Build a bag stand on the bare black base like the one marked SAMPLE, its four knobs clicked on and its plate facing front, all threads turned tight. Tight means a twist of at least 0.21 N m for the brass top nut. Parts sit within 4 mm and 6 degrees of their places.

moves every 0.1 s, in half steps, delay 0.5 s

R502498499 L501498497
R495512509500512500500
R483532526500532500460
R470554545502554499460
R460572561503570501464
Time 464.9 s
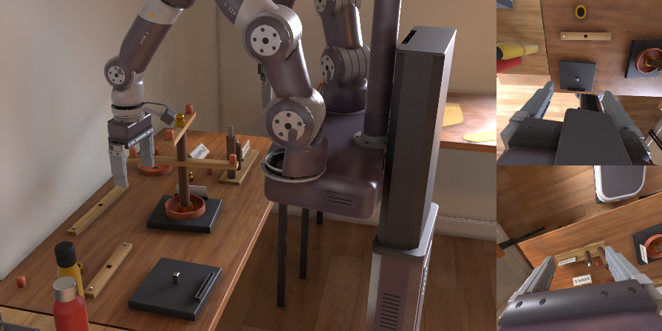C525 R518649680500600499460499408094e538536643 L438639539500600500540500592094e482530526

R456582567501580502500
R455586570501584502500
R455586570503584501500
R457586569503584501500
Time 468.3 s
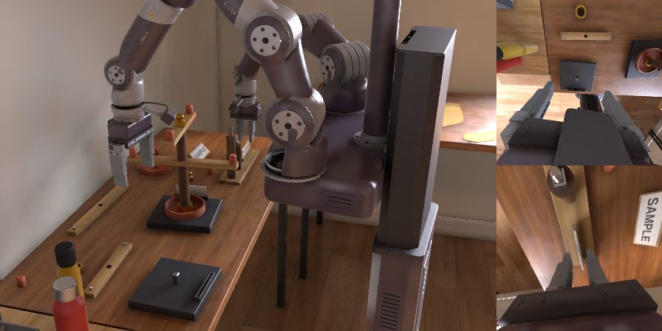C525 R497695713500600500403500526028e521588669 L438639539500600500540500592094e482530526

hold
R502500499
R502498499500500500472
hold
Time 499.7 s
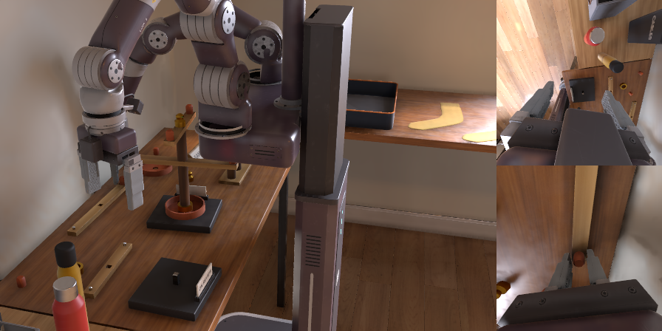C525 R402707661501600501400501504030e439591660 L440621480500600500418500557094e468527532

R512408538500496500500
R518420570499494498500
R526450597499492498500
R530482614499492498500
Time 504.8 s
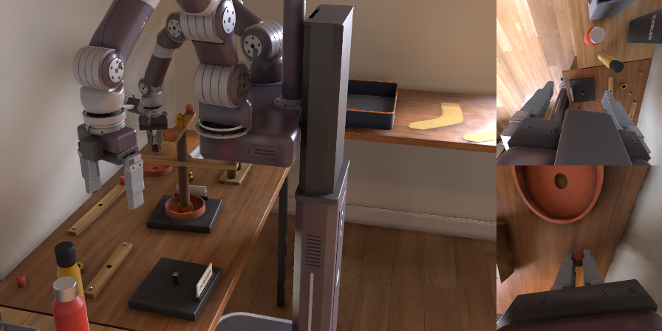C525 R418705722500600500400500494019e451590699 L440621480500600500418500557094e468527532

R481492366497496499500
R477494367498492501500
R471496369496486501500
R468500372496478501500
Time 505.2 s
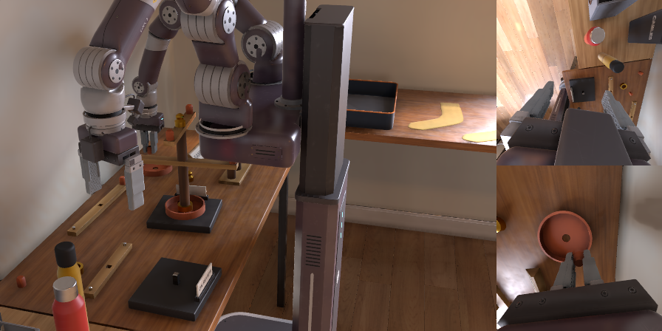C525 R417698698500600501402500522019e448579684 L440621480500600500418500557094e468527532

R464504371498470501500
R458508373498464501500
R456508373498460501500
R458508373498456501500
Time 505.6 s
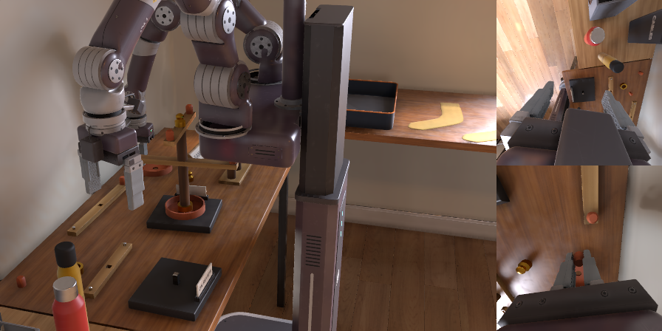C525 R413697671500600501402500520019e444577666 L440621480500600500418500557094e468527532

R470502371498456501500
R486496370498460501500
R514492372
R538494373498496501500
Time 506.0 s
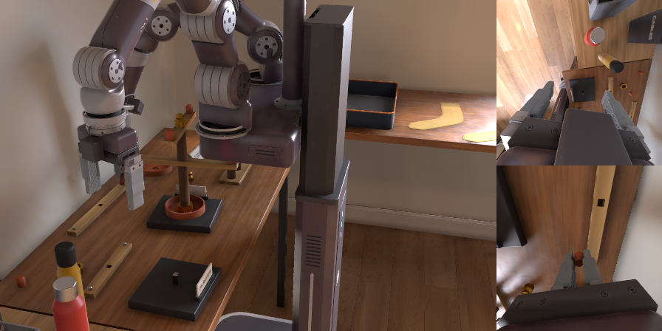C525 R405697645500600501400500500019e442581649 L440621480500600500418500557094e468527532

R553500376496512501500
R559508381498518501500
R561510393498508501500
R561510407498496501500
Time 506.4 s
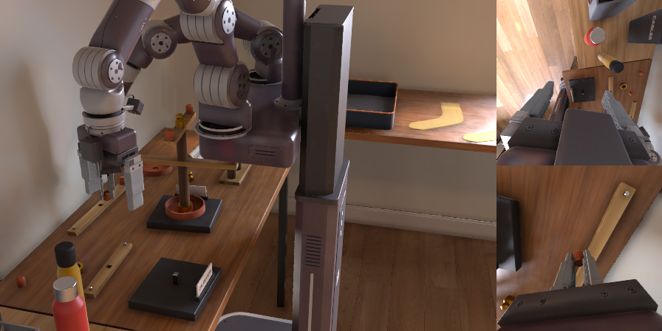C525 R399698619500600501404501471019e441588633 L440621480500600500418500557094e468527532

R550510434497492499500
R534512456497494499500
R517508480
R506502494
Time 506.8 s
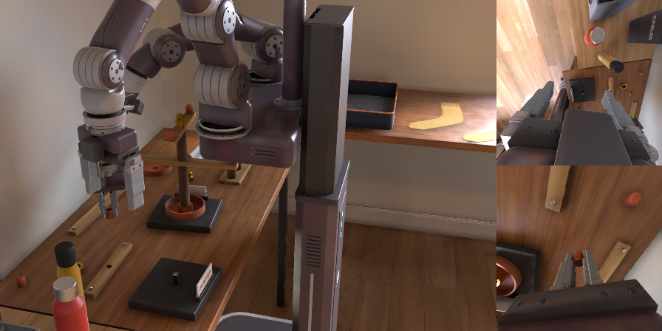C525 R408699593500600501403500475019e448590618 L440621480500600500418500557094e468527532

hold
hold
hold
hold
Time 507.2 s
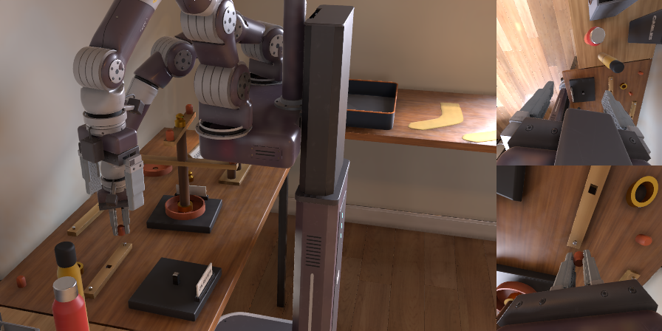C525 R417701578500600500404500472019e454593609 L441621480500600500418500557094e468527532

hold
R502500499
R503502495
R506504492503500501500
R506504492
R506504494
R506504494
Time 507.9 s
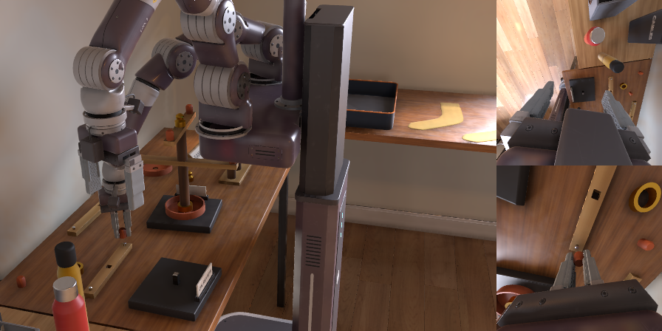C525 R418702577500600500404500472019e454593609 L440621480500600500418500557094e468527532

R506506494
R503506497
R502506499
R501506502500500500500
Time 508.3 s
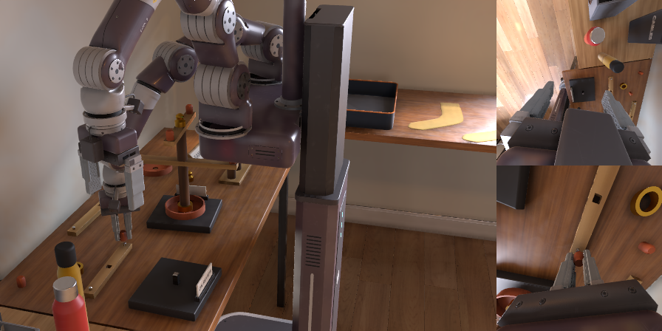C525 R419703576500600501404500472019e455595607 L440621480500600500418500557094e468527532

R501508502
R501510502
R503512501
R503510501
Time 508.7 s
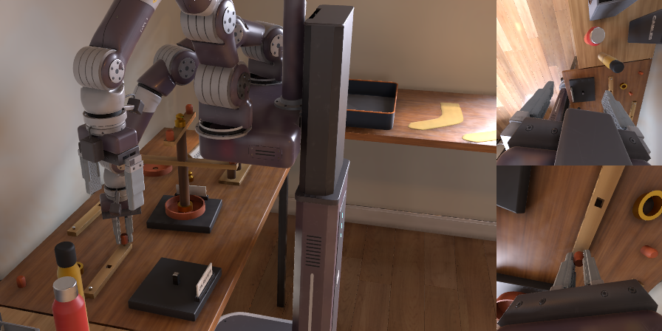C525 R419704574500600501404500472019e455596607 L440621480500600500418500557094e468527532

R503514503
R503518503
R503522503
R503524501
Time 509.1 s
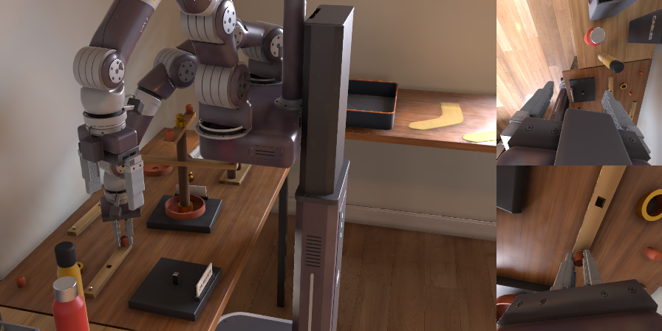C525 R419706574500600501404500472019e455598607 L440621480500600500418500557094e468527532

hold
hold
hold
R501508504
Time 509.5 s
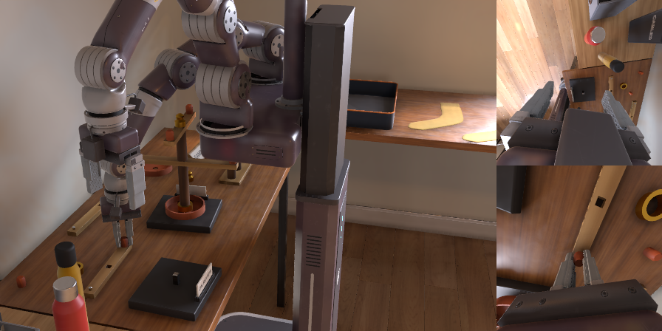C525 R419707574500600501404500472019e455599607 L441621480500600500418500557094e468527532

R501500504500500500511
R501498504
hold
R503496503
hold
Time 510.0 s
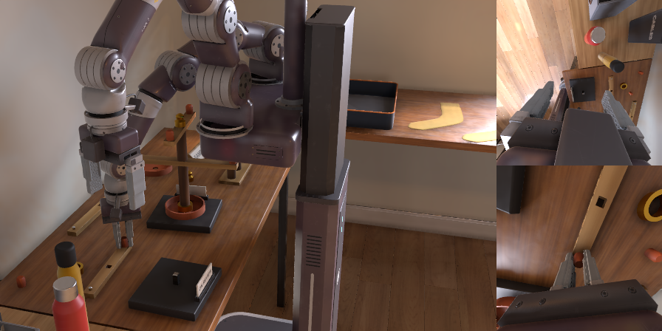C525 R419707574500600501404500471019e455600606 L441621480500600500418500557094e468527532

R503498501
hold
hold
R501476502 L488516523
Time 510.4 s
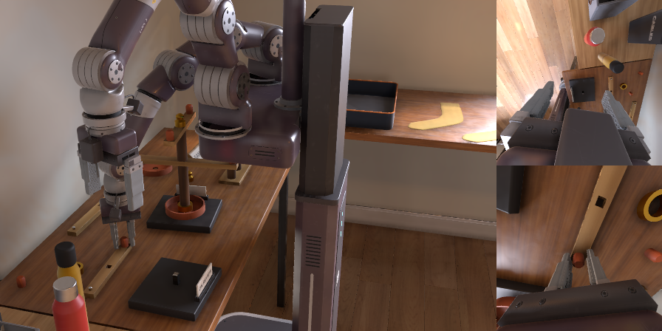C525 R419707574500600501404500471030e455600607 L440621480500600500418500557094e468527532

R498452507500502500500 L475536546500500500460
R483428533498512501500 L458556568500500500460
R467420563500522500500 L450566581500500500460
R450434589500528500500e478444555 L445574586500500500483e476510503
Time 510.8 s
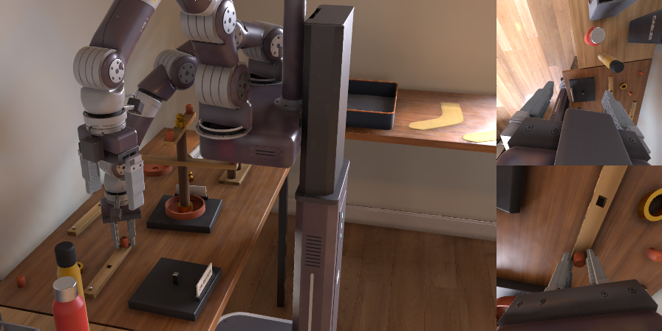C525 R419707574500600501404500471030e455599606 L440621480500600500418500557094e468527532

R441458605500530500500 L443574587
R437476614502530499500 L443576585501504502500
R438486616502530499500 L439574580501510502500
R441492619502532499500 L434576575501524502500
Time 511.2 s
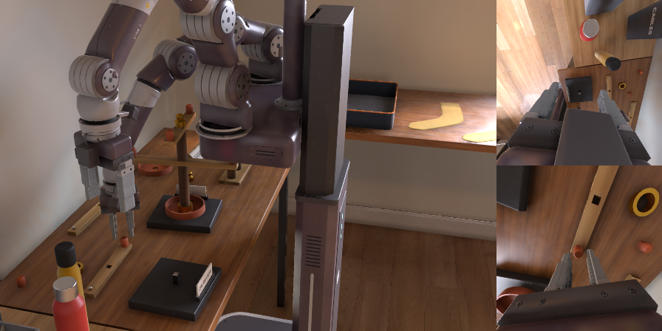C525 R418699577499600501403500475030e454591608 L436628487500600500418500557061e465527533

R445492620500532500500 L430576570501540502500
R458492626500532500500 L424578566501548502500
R472494630501530502500 L421578561501550502500
R491494631501530502500 L418576553501550502500
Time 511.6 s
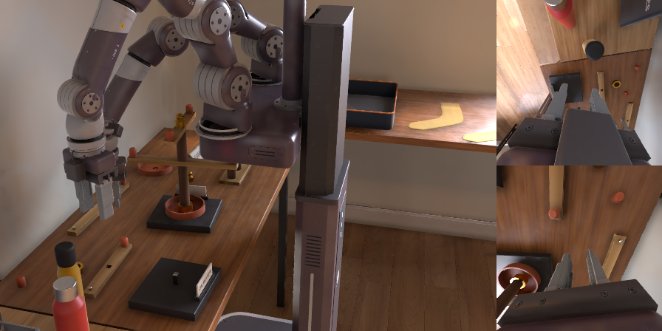C525 R407689597500600500400500495030e449581621 L424643505501600500418501558044e454532535

R507494630502530499500 L414576546501548504500
R526492628502532499500 L410576539501548504500
R540494626502532499500 L406576534501550502500
R554494624500532500500 L405576532501550502500
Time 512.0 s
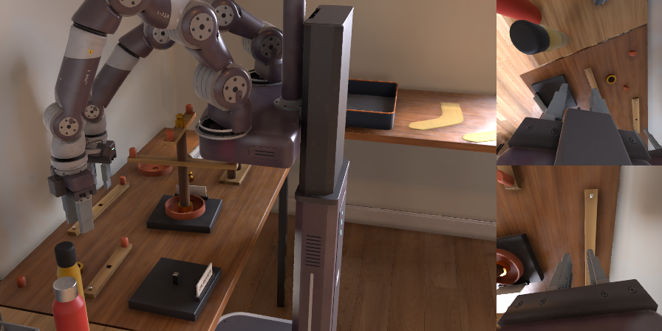C525 R395688621501600500402501517030e442581636 L409660519501600500434501575044e439542538

R562494619500530500500 L407574529501548504500
R570496616502530499500 L414572527501546504500
R571498614502530499500 L426566523499542504500
R567502605502528499500 L448554516499532503500
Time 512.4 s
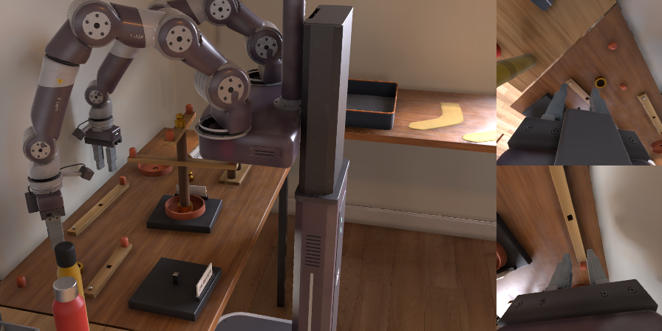C525 R396687647500600500408500538030e441576651 L391676529501600500464500593044e423558541

R558506593502526499500 L468540510499520503500
R543510570502520499500 L487520504501510502500
R530514547500514500500 L496506501
R516512524
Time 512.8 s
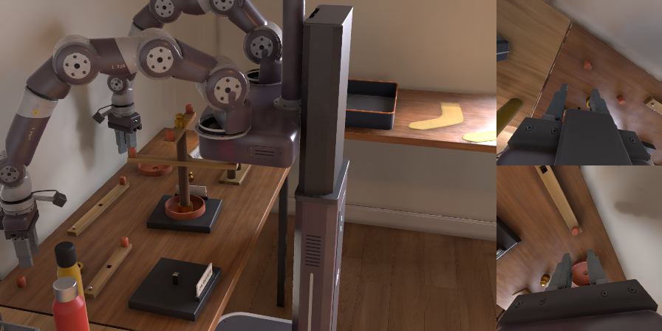C525 R407686672500600499418500558030e446570667 L372692535501600500497500600044e412579546

R507504508502502499500
hold
hold
hold
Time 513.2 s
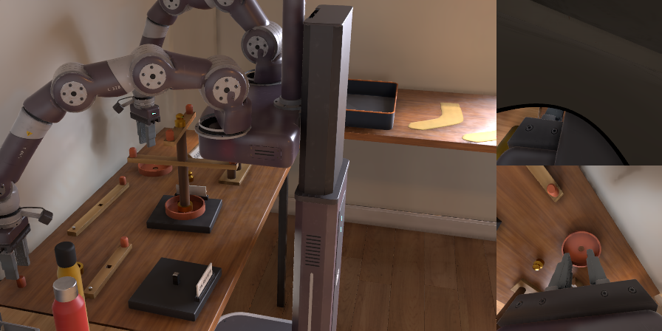C525 R419687690500600500430500571030e451568679 L364701538501600500513500599044e409592548

hold
L502496499
hold
hold
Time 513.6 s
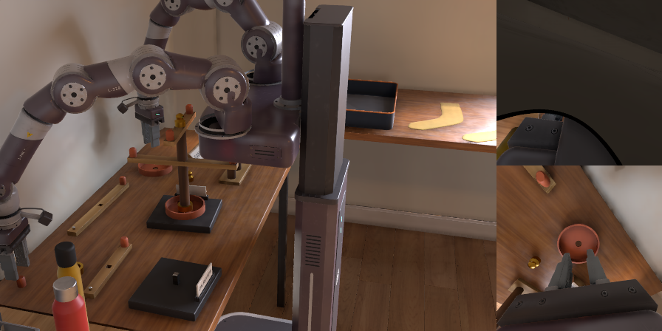C525 R421688693500600500432500573030e452569681 L364701538501600500514500599044e409592548

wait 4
L504512501
L507524502
L507532502
L504530501
L503522501
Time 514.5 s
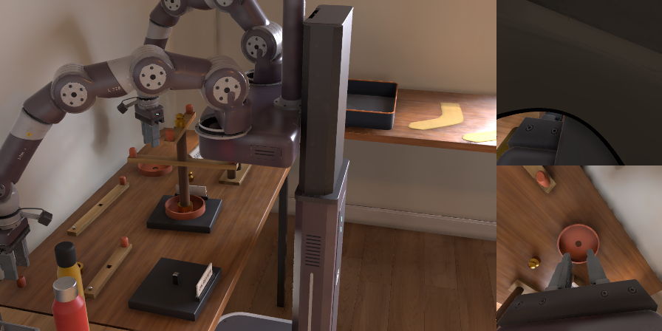C525 R420688693500600500432500573030e452569681 L364701537501600500514500599044e409592548

L503514501
L501506502
L500502500
hold
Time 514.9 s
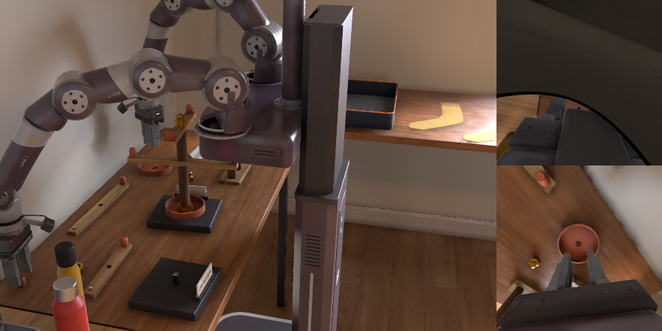C525 R420688693500600500432500573030e452569681 L365706538501600500514500599044e409596548

hold
L503496501499500503460
L503496501499502503460
L503498501500502500460
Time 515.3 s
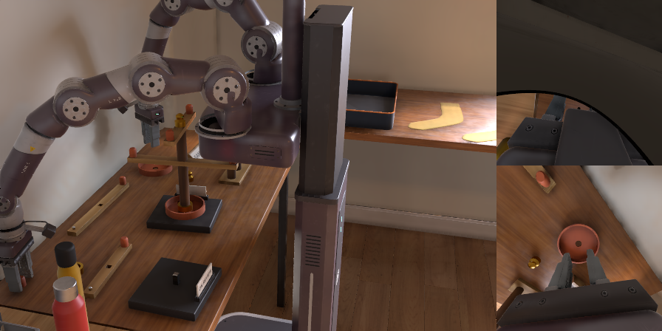C525 R420688693500600500432500573030e452569681 L364709538501600500514500599044e409600548

L502498499500500500481
L502498499
hold
hold
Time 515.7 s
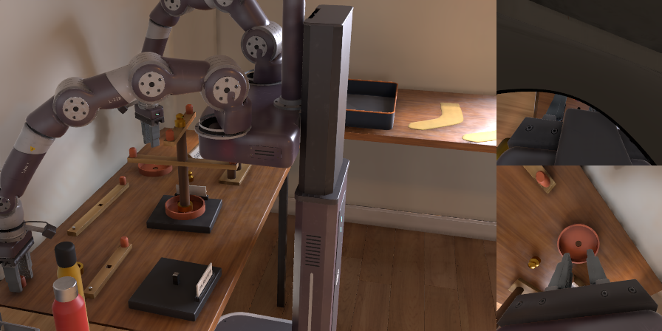C525 R420688693500600500432500573030e452569681 L364709538500600500514500599027e409600548

L514474498
L530450495500498500500
L558438486
L588444479501496497500
L607454475501496497500
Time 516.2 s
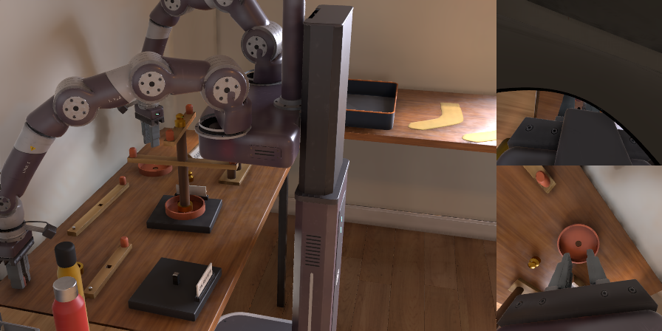C525 R420688693500600500432500573030e452569681 L364709537500600500514500599019e409599548

L613466473499496498500
L615476472499496498500
L615480472499496498500
L615482472499496498500
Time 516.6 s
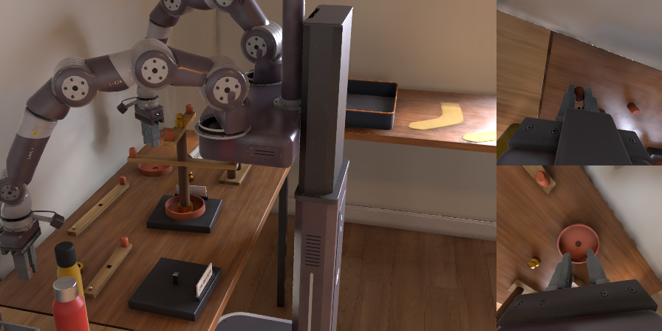C525 R420688693500600500432500573030e451569681 L372700535499600500513500599019e411588546

L615486472499496498500
L609492474499496498500
L598496478
L570504484502498499500
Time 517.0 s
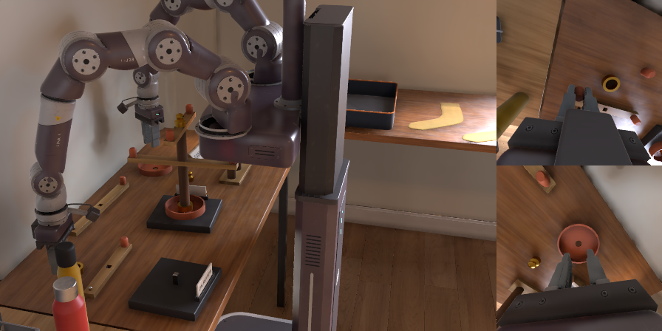C525 R421688693500600500432500573030e451569681 L395694530499600500510500599019e418573540

Re502500499 L547508489502498499500e511506469
L523506495e505508482
Re502500499 Le501502496
L502500499
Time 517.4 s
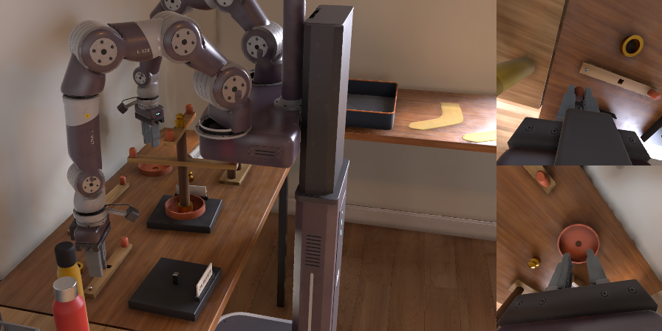C525 R421688693500600500432500573030e451569681 L418692524500600500507500600019e427566531

hold
B500500499
B497498492
B493495480
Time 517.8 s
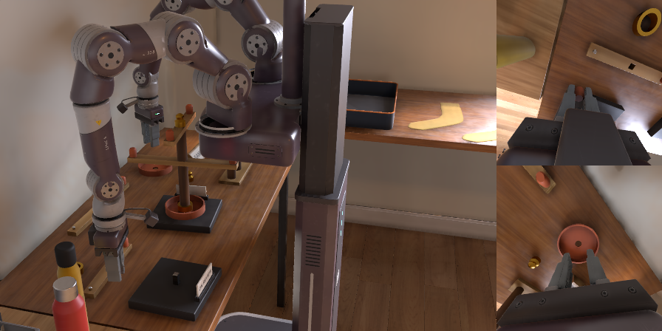C525 R420688693500600500432500573030e452569681 L426693522500600501507499600019e431566525

B488491464
L506494504498500501500 B483487450
B479484439
B476482432
